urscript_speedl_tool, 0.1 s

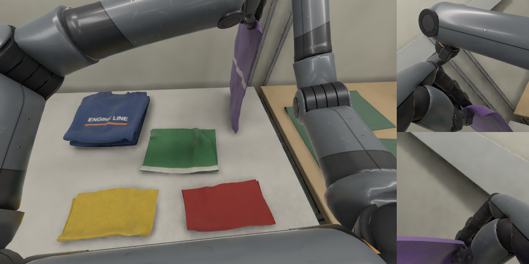R 168 130 691, -29 85 43, -46 -52 72, 0, tips 16 32 122, 23 45 123, 6 46 124, -13 48 121. L 142 130 473, 24 90 37, -51 44 -74, 1, tips 16 -41 123, 24 -57 126, 6 -59 125, -13 -49 121. Base. Head -5 52. Camera 1367, 0 79 61, 100 0 0

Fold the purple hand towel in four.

speedl(in_tool([0.071, 0.024, 0.070, 0.00, 0.00, 0.00]), a=5) # right
rq_move(255) # right
set_thumb([0.000, 0.000, 0.000]) # right
set_index([0.000, 0.000, 0.000]) # right
set_middle([0.000, 0.000, 0.000]) # right
set_ring([0.000, 0.000, 0.000]) # right
speedl(in_tool([-0.080, 0.065, 0.026, 0.00, 0.00, 0.00]), a=5) # left
rq_move(255) # left
set_thumb([0.000, 0.000, 0.000]) # left
set_index([0.000, 0.000, 0.000]) # left
set_middle([0.000, 0.000, 0.000]) # left
set_ring([0.000, 0.000, 0.000]) # left
set_base([0.000, 0.000, 0.00])
set_head([0.00, 0.00])
